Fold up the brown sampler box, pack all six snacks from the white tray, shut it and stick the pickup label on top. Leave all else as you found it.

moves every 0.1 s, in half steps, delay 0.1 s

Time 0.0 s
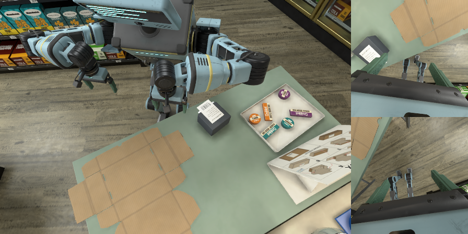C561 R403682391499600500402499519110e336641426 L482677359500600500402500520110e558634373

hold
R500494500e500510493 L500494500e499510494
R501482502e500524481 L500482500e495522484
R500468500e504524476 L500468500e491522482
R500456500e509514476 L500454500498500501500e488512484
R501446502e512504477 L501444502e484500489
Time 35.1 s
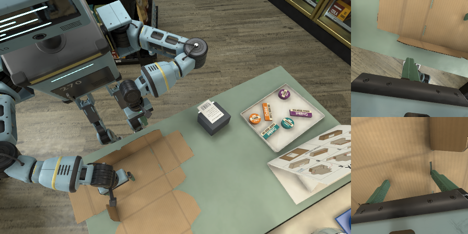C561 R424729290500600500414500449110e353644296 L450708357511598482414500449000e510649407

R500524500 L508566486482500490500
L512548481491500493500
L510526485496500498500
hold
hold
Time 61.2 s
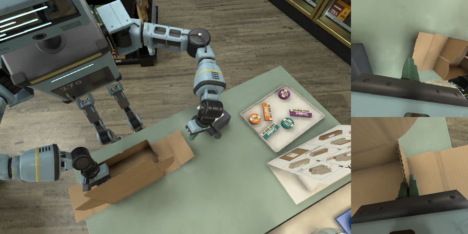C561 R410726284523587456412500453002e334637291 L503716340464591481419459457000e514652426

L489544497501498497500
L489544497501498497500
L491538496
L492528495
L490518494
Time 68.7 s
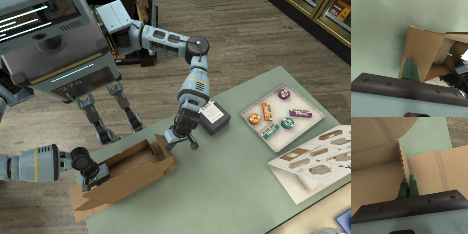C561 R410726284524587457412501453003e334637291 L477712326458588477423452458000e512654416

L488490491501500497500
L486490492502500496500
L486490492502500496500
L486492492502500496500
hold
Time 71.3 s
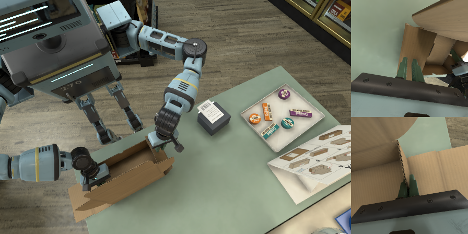C561 R410726284523587456412500453003e334637291 L469701323476596487416473454021e508646403

L494508494512500474540
L488508491507500477529
L478510487497500479500
L474516483488500479500
L477530486483500482500
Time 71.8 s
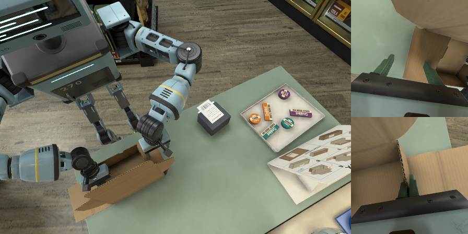C561 R410726284523587456412500452002e334637291 L466704321500600494412497452078e503641392

L482542490477500486500
L490552494476500487500
L496552498473500486500
L498554501476500487500
R501506502 L501552502478500487500
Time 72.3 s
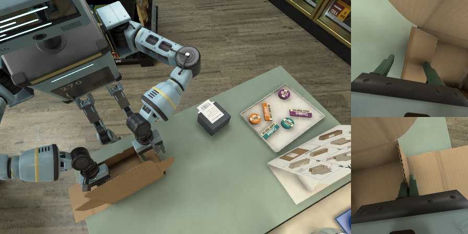C561 R410726284523587457412500452002e334637291 L462714319515595472412500452078e503646392

L503532501488500491500
hold
hold
hold
hold
L498500504500500500460
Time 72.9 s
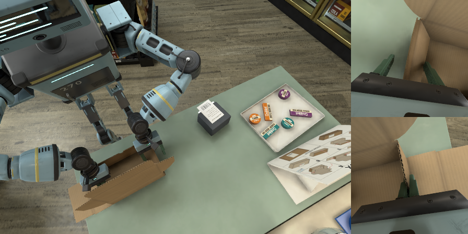C561 R410726284523587457412500452002e334637291 L462721319520591463412500452079e503650393

L494500506500500500460
L498502504500500500460
L501502502502500499460
L503500501502500499467
L502496499
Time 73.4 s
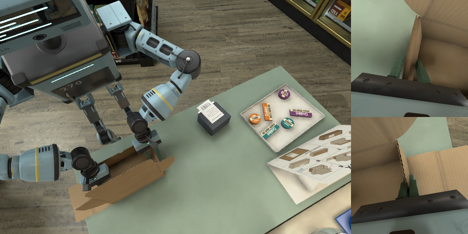C561 R410726284524587457412500452002e334637291 L461721320520591463412500452027e503651393

L502496499
L497496499
L496494498
L496494498500500500500
hold
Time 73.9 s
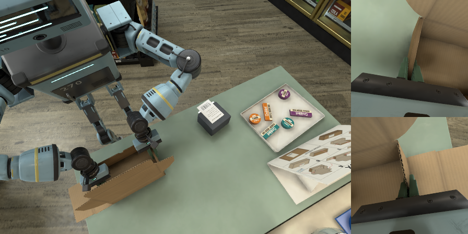C561 R410726284524587457412501452002e334637291 L462720320521591463412500452010e503650393

hold
L496508498
L496518498
L496526498
L496532498e494510494
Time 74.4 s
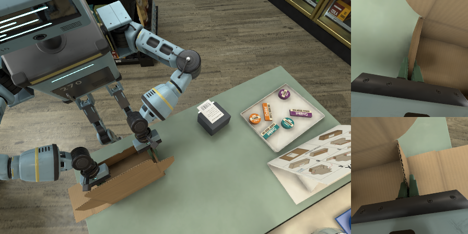C561 R410726284523587457412500452002e334637291 L462720320521591463412500452010e503650393

L496538498
L496536498
L497534499
L497528499
L497526499
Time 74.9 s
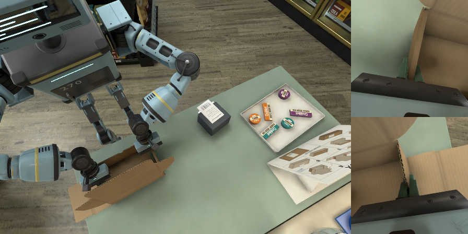C561 R410726284523587457412500452002e334637291 L462726320521591463412500452010e502653393

hold
hold
R501502497500500500500
hold
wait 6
R501502497500500500523
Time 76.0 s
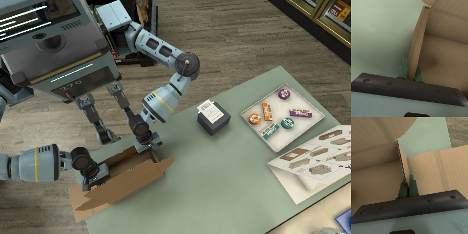C561 R410726284523587457412500452002e334637291 L462726320520591464413500452010e502653392

hold
hold
hold
hold
R502484499 L497518499
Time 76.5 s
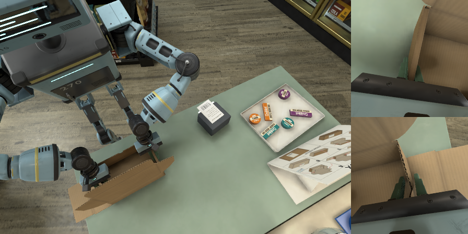C561 R409726284523587457412500452025e334637291 L462726320520591464413500452010e502653392

R503454501499500498500 L497512499
R502422499502500499500 L497510499
R495404499
R466420486518500510500e447458501
R424454473540500525500e416506496
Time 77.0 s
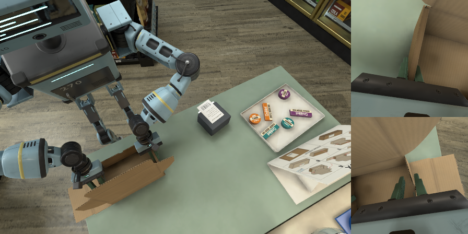C561 R408708284523588459412500452025e330627292 L462726320520591464413500452010e502653393

R397484464556498527500e407526497
R388502460559496521500
R392522460551496504500
R408544459538498482500
R419560458529500466500
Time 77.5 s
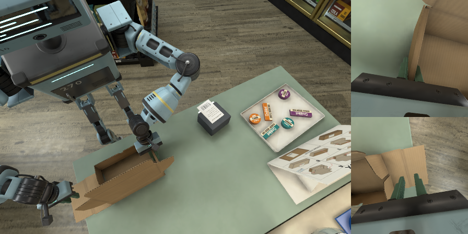C561 R381707274511599504413512451025e306632292 L462726320520591464412500452010e502653393

R423564457525500460500
R430558460520500463500
R444546468515500470500
R464528479510500478500
R485514490
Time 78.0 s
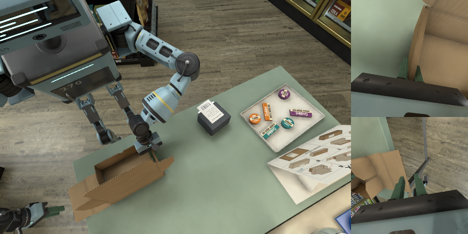C561 R363722264542588523423548458025e286647299 L462726320520591464412500452010e502653393

hold
hold
hold
hold
hold
R509524507500500500475e508502498
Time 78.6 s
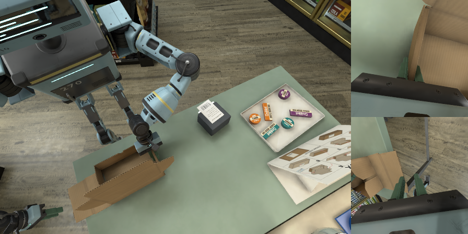C561 R362723263544587524424550458025e285649299 L462726320520591464412500452010e502653393

R515548514e518512491
R523566519
R525570522
R528556520
R529536518
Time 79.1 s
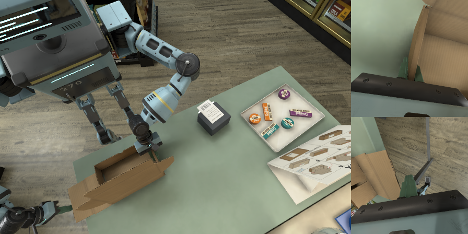C561 R368737268544586524425550458000e289654298 L462726320520591464412500452010e502653393

R524504513
R516472507
R512450504
R516440507
R523434512e498466497
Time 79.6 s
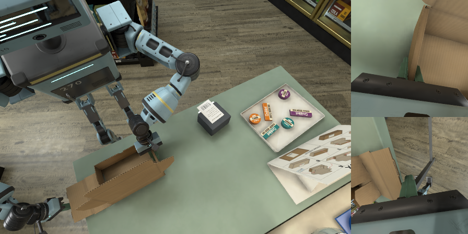C561 R372732271544587524424550458000e291653297 L462726320520591464413500452010e502653393

R527436514
R535442519
R538452521
R541460522
R541466522
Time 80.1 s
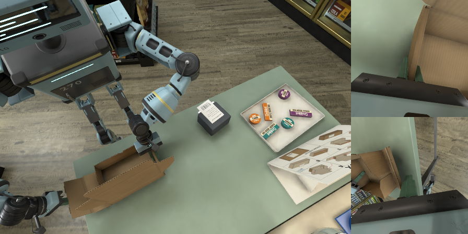C561 R381716275544587524424550458000e291646296 L462726320520591464413500452010e502653393

R541468522501500502500
R537472520499500503500
R523484512499500503500
R509496504
hold
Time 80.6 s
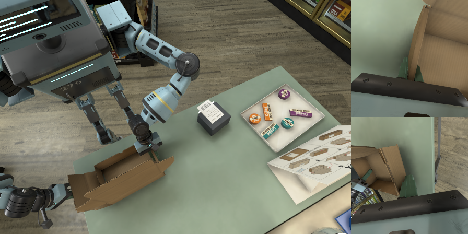C561 R389710280542587524423549458000e296642294 L462726320520591464413500452010e502653393

hold
hold
R520480507496500505500e522478494
R540460516494500510500e542462489
R552452525492500514500
R549464527492500514500
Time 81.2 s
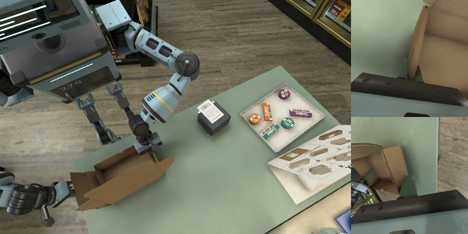C561 R393705282539589522422545457000e301638293 L461726320520591464413500452010e502653393

R531476517495500508500
R510492506499500503500
hold
hold
hold
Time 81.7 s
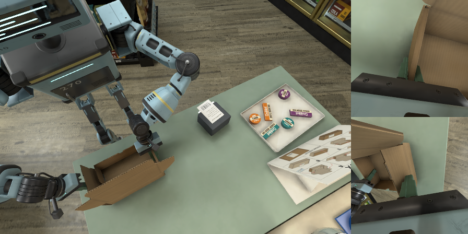C561 R400700286533593518419537455000e308634292 L461726320520591464412500452010e502653393

hold
hold
R502498499
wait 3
R501498497492500514540
R501496497486500527540
